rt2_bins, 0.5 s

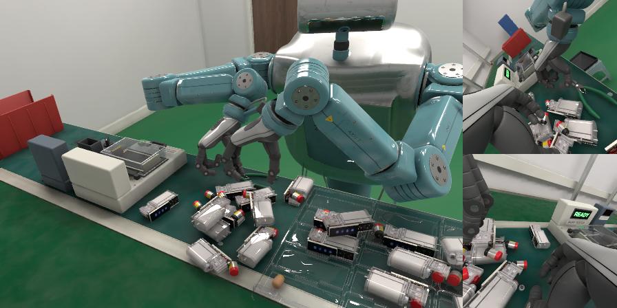R 541 -171 26, 27 25 -93, 68 -73 0, 7, tips 17 31 107, 18 63 107, 6 43 74. L 591 -50 94, -1 0 -100, -9 100 0, 51, tips 15 -14 124, 21 -80 125, 4 -80 125. Camera 1091 241 476, -72 -49 -50, -52 85 -9

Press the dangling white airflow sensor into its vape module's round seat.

0 127 128 127 128 128 128 235 128 128 128 128 128 128 128 128 128 127 128 128 128 128 128 120 128 128 128 128 128 128 128 128 128
